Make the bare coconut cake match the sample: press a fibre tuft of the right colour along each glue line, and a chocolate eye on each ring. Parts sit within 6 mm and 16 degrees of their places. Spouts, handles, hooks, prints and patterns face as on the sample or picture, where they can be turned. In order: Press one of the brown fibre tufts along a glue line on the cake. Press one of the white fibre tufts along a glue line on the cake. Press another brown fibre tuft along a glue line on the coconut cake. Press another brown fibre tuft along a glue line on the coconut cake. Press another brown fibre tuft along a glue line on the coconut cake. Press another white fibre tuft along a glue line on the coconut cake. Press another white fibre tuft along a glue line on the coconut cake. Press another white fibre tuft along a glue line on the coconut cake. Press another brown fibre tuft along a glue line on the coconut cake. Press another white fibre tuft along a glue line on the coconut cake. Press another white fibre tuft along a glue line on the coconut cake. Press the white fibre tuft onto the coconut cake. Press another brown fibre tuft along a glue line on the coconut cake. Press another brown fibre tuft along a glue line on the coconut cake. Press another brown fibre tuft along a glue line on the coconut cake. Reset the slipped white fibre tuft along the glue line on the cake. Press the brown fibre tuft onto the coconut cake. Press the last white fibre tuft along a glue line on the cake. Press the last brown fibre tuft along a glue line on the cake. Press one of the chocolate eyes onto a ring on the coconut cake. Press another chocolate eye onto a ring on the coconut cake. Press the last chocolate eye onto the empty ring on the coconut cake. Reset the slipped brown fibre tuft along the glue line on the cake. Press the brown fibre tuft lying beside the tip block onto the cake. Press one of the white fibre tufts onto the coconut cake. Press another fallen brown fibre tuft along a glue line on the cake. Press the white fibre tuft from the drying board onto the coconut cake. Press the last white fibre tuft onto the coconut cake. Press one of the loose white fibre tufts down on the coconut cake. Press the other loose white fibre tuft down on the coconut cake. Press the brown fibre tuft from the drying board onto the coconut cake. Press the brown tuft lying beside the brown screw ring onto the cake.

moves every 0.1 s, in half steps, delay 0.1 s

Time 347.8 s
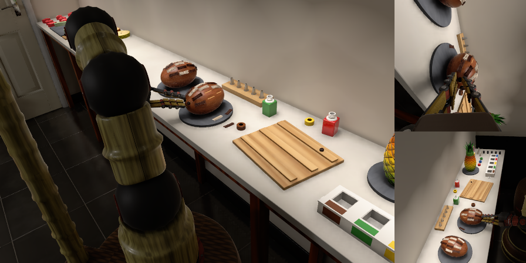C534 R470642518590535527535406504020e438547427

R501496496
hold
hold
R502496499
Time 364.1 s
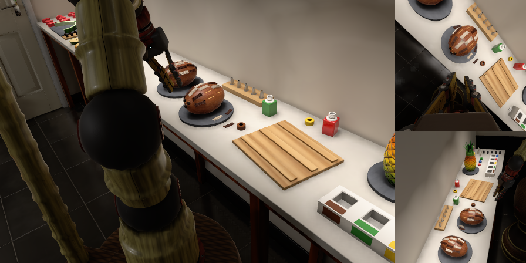C534 R471609488524596511596477486021e464515380

R516466469488506532500e513496499
R514472469487506528500e512498501
R511488474491504520500e509500506
R506502483495502513500e506500510
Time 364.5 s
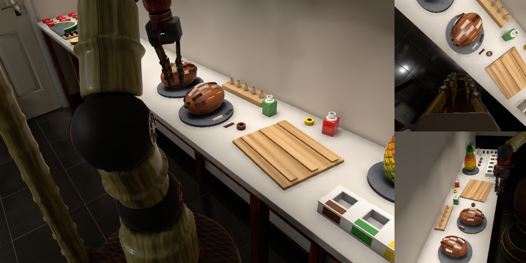C534 R473604483504600502599497483021e466514378

R505508489496502507500e503502511
R503504495497502503500e503502513
Re501502511
hold
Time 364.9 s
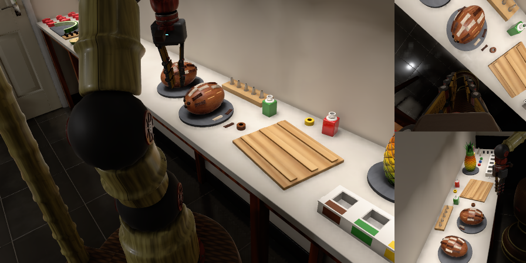C534 R474605482500600500598500482021e467514379

hold
hold
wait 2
B500502498
B502508493
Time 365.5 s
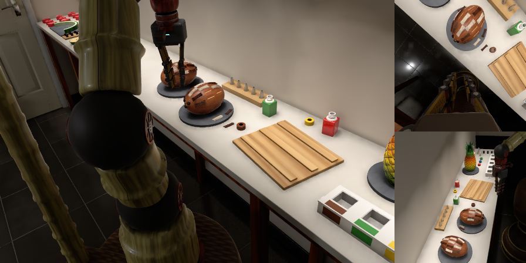C534 R474605482500600500598500482021e467514379

B504516486
B505524478
B507532470
B509539462
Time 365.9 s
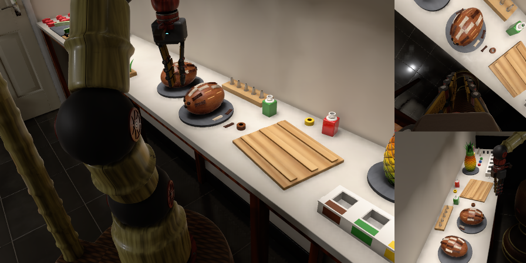C534 R474605485500600500597500477021e462514383

B511546456
B513552451
B515557447
B516561443
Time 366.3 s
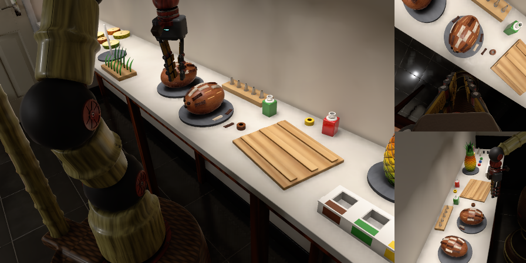C534 R474605496500600500592500462021e445514398

B516564439
B517567437
B518568436
B518568436
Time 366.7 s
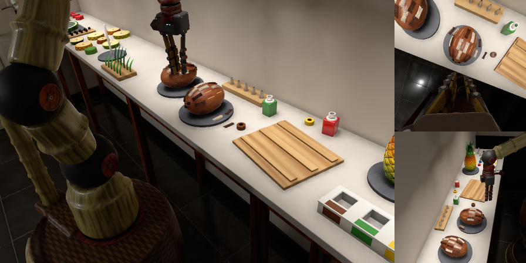C534 R476605509500600500584500445021e429514418

B518567437
B517565438
B516562441
B515558445
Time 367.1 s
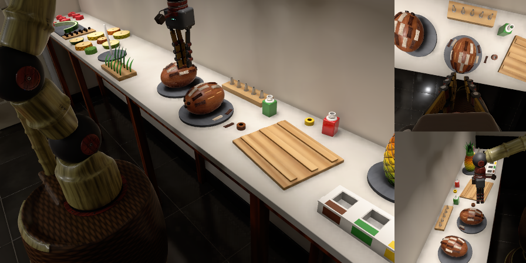C534 R480606520500600500573500432021e420514435

B514553450
B512548455
B510542461
B508534468
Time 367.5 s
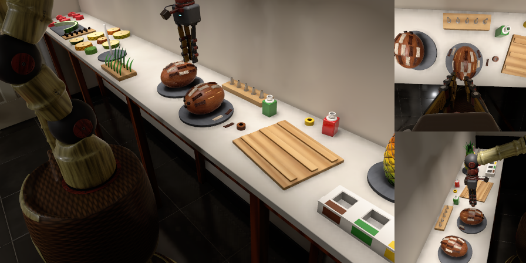C534 R486606530500600500561500421021e412514458

B506526475
B504519482
B502510490
hold
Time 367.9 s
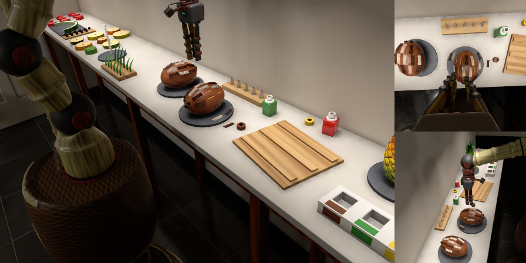C534 R488605533500600500557500418021e410514464

hold
hold
hold
R492502508495500497497
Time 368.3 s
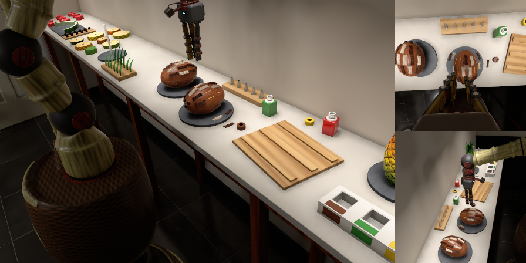C534 R488605532500600500557500418021e410514465

R484508512488500491500
R481520516483500485500
R479532515479498484500
R479542517476498481500
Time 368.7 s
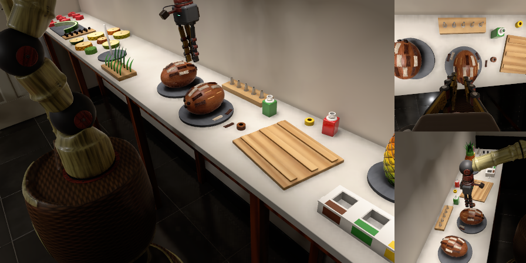C534 R484610536509599488557485419018e410515469

R481544518475500479500
R483542516475500479500
R482542514474498481500
R484542512474498481500
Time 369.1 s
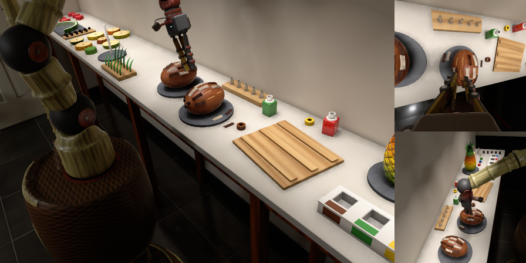C534 R481619540523593471553463424018e412518476

R484544512475498479500
R487546509476498479500
R488544505478500482500
R496536501485500488500
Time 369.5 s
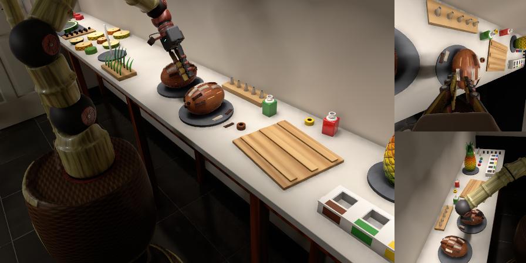C534 R478629543537581454547441434018e414523489

R499526496489500493500
R500514492495500497500
R500506494
R499500496
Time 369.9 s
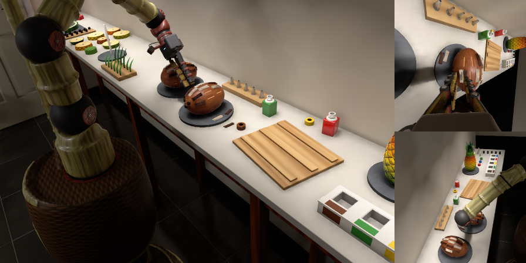C534 R478635543541575448543434439018e415528496

R501498498500500500500
hold
hold
R499496496
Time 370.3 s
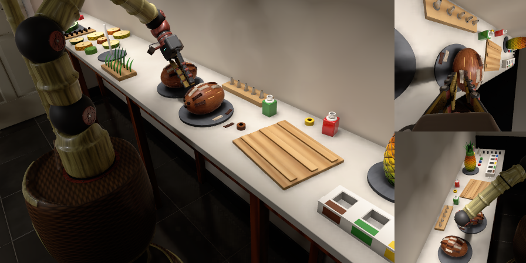C534 R479635543541575448543434439018e415528496

hold
hold
hold
R503504497
R505510495
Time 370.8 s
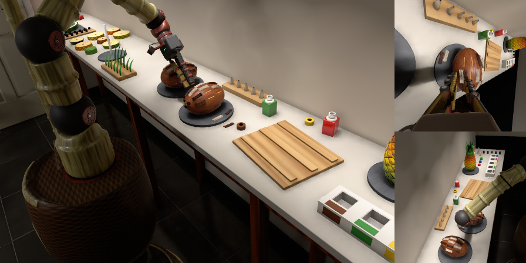C534 R479635543541575448543434439018e415528496

R505508495
R503504495
hold
hold
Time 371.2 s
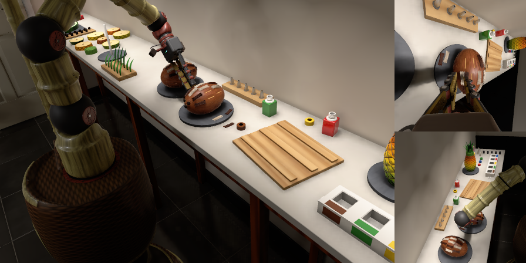C534 R480637542541575448543434439018e416529497

R499496496
hold
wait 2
R501498496
hold
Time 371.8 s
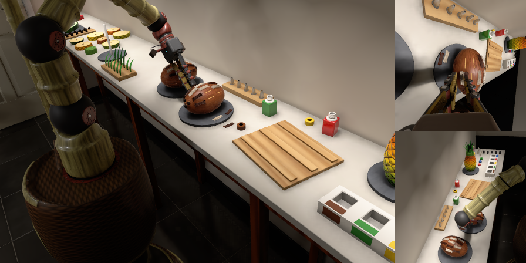C534 R480637542541575448543434439018e416529497

R500498494
R500498494
R501498496
R499496498
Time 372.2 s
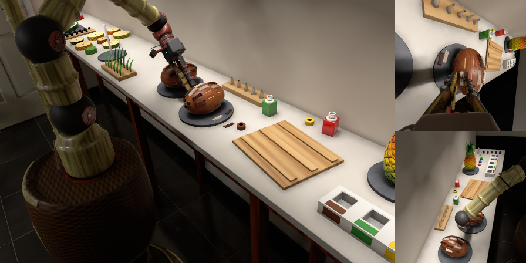C534 R480638541541575448543434439018e416529496

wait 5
R501498498
R501498496
R502496494
R502494492
R502492492
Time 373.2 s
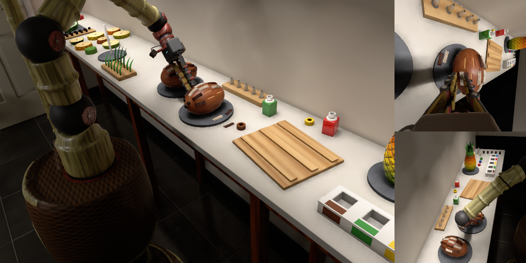C534 R480637541541575448543434439018e416528496

R502492494
hold
R501496496
hold
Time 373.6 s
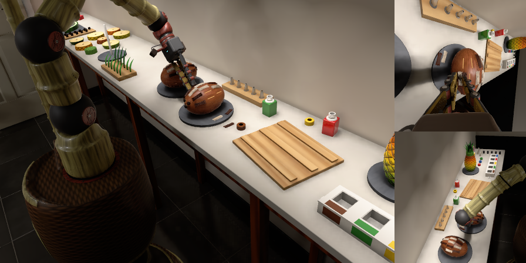C534 R481637541541575448544434439017e416528496

hold
R501496496
R502494494
R502492492
